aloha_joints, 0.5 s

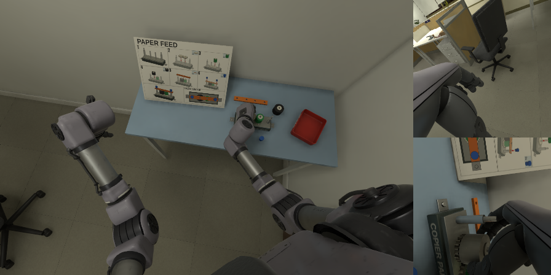R joints -5 0 82 -50 -54 23, 423 -395 67, -15 -60 -79, 97 -24 0, 41, tips 15 18 124, 23 75 126, 5 74 125, -11 40 59, -27 38 54. L joints 29 -9 90 133 106 -104, 578 219 239, 14 0 -99, -3 -100 0, 96, tips 15 12 123, 26 -105 124, 5 -106 125, -16 -106 122, -40 -102 103. Torso joints 582. Base. Camera 205 -27 887, 27 -16 -95, -51 -86 0
[0.501, -0.155, 1.574, 2.317, 1.843, -1.824, 1.00, 0.015, 0.012, 0.123, 0.026, -0.105, 0.124, 0.005, -0.106, 0.125, -0.016, -0.106, 0.122, -0.040, -0.102, 0.103, -0.081, 0.004, 1.433, -0.879, -0.938, 0.408, 0.43, 0.015, 0.018, 0.124, 0.023, 0.075, 0.126, 0.005, 0.074, 0.125, -0.011, 0.040, 0.059, -0.027, 0.038, 0.054, 0.582, 0.000, 0.000, 0.000]

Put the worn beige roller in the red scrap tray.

[0.501, -0.155, 1.574, 2.317, 1.843, -1.824, 1.00, 0.015, 0.012, 0.123, 0.026, -0.105, 0.124, 0.005, -0.106, 0.125, -0.016, -0.106, 0.122, -0.040, -0.102, 0.103, -0.092, -0.002, 1.596, -0.813, -1.042, 0.276, 0.28, 0.017, 0.035, 0.121, 0.022, 0.065, 0.124, 0.005, 0.066, 0.123, -0.011, 0.041, 0.057, -0.027, 0.039, 0.052, 0.582, 0.000, 0.000, 0.000]
